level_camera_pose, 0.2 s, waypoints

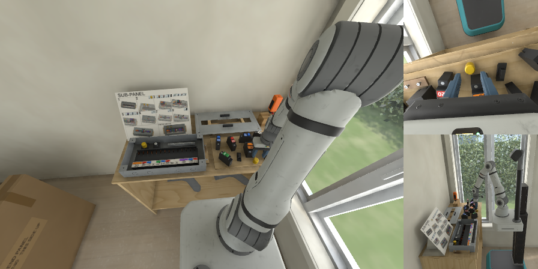R 302 610 386, 0 100 -1, -100 0 6, 42. Base. Head -5 49. Camera 694, 0 76 66, 100 0 0
R576652347500600499400500506042 B500500500 E500500

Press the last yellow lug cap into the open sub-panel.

R576655347500600499400500506037
